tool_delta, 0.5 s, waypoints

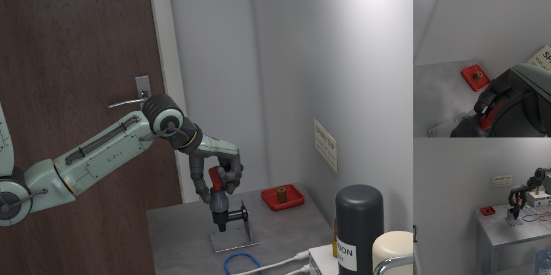R -62 685 1315, 1 100 0, 76 -1 65, 40, tips 19 27 149, 30 86 150, 8 85 150, -13 49 79. Camera 821, -5 39 92, 99 12 0

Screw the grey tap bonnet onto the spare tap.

R500500500500501418501t500499500i500500500m500500500r500500499
